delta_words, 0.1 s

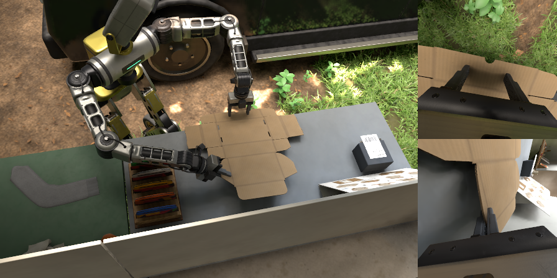R 140 1290 578, 82 56 -2, 55 -79 26, 2. L 210 1365 936, 3 99 -14, 99 -1 15, 77. Base. Camera 2146, 4 87 50, 100 -5 0

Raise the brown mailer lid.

R left 1 down 1 near 1 ccw 1 close 2 L right 1 up 7 near 1 tipaway 0 open 1 B500500500
